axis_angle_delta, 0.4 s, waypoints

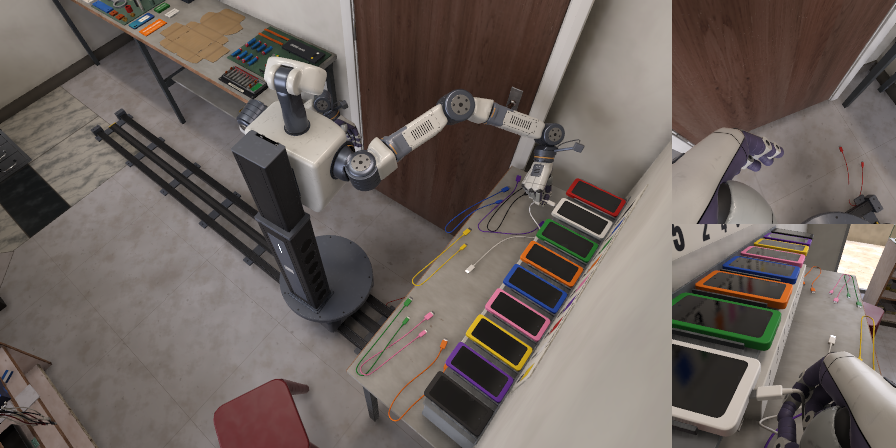R 403 -707 903, -9 -49 -87, -98 18 0, 0, tips 16 43 106, 19 51 108, 7 45 62, -10 43 55, -22 42 51. L 364 64 785, -50 -44 -74, -86 21 46, 96, tips 15 12 123, 21 -106 124, 4 -106 125, -13 -107 122, -28 -104 102. Base. Camera -589 -728 2104, 39 39 -84, 59 -80 -10

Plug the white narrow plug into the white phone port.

right position: 0.2 0.0 -0.2; rotation: 0.95 -0.15 0.27 2.5; thumb: 0.7 2.7 -2.4; index: 0.7 -2.7 -2.7; middle: 0.0 0.0 0.0; ring: 0.0 0.0 0.0; little: 0.0 0.0 0.0
left position: 0.0 0.0 0.0
base: 0.0 0.0 0.0
